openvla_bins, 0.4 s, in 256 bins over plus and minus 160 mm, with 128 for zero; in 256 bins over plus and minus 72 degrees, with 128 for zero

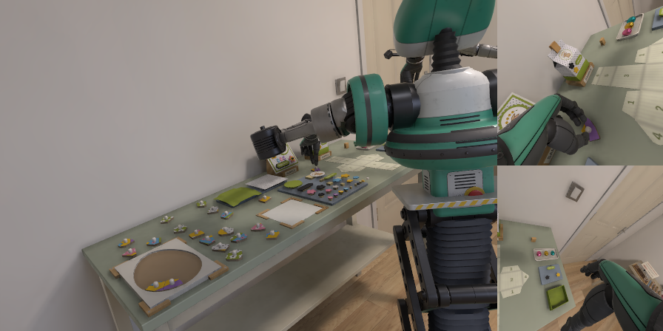R 659 -302 1439, 17 94 28, 16 -31 94, 96, tips 15 -12 123, 21 106 124, 4 106 125, -13 107 122, -28 104 102. L 291 -17 1513, 16 95 28, 1 28 -96, 17, tips 15 -31 124, 24 -63 125, 6 -63 126, -10 -41 65, -21 -39 59. Base. Camera 1354, -17 -94 -28

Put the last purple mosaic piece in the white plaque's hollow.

128 128 128 128 128 128 255 128 128 128 128 128 128 128 128 128 128 128 128 128 128 128 130 141 132 128 128 128 46 128 128 128 128 128 128 128 128 128 128 128 128 128 128 128 128 128 128
